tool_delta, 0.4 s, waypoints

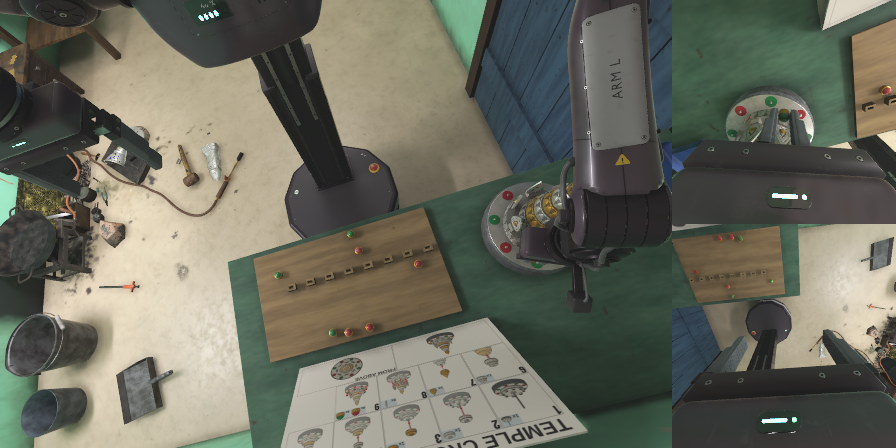R -358 322 197, 0 100 0, -97 0 -24, 110. L 251 668 137, 0 100 6, -98 -1 19, 16. Base. Camera 778, -18 93 32, 98 19 0

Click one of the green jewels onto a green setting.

R500500500 L497474537501500498484 B500500500
